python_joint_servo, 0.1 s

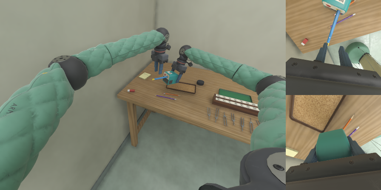R joints 65 68 -63 83 97 -89 102, 794 -610 115, 0 29 -96, -100 -1 0, 74. L joints 93 -19 -86 54 90 -94 -10, 762 -442 233, 0 0 -100, -99 -12 0, 33. Torso joints 638. Camera 143 -46 609, 71 -33 -62, -42 -91 0
right.servo_j([1.139, 1.192, -1.092, 1.446, 1.688, -1.551, 1.780])
right.gripper.move(0.074)
left.servo_j([1.619, -0.330, -1.496, 0.943, 1.566, -1.637, -0.175])
left.gripper.move(0.033)
torso.move(0.638)

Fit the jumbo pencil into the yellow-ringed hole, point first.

right.servo_j([1.100, 1.222, -1.065, 1.412, 1.746, -1.491, 1.832])
right.gripper.move(0.064)
left.servo_j([1.619, -0.329, -1.496, 0.944, 1.566, -1.636, -0.174])
